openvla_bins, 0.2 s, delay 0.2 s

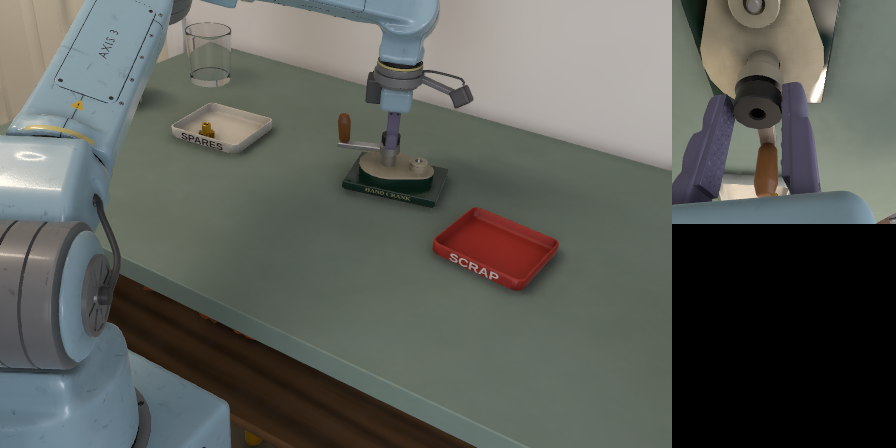R 82 -125 1002, -6 83 55, -11 55 -83, 32. Base. Camera 527, 6 -83 -55

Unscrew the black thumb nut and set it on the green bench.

128 128 128 128 127 127 0 128 128 128
